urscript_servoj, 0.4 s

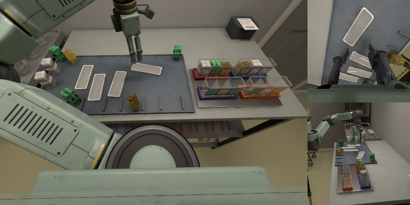R joints -72 112 69 111 61 100 22, 629 70 121, 0 0 -100, -93 -38 0, 55. Torso joints 571. Base. Head -1 60. Camera 223 -1 434, 50 -1 -87, -2 -100 0
servoj([-1.2479, 1.9596, 1.2088, 1.9287, 1.0704, 1.7420, 0.3848])
rq_move(138)
set_torso([0.571])
set_base([0.000, 0.000, 0.0000])
set_head([-0.0190, 1.0457])

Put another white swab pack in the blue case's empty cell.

servoj([-1.4104, 1.9710, 1.2660, 1.8227, 1.1062, 1.7442, 0.2063])
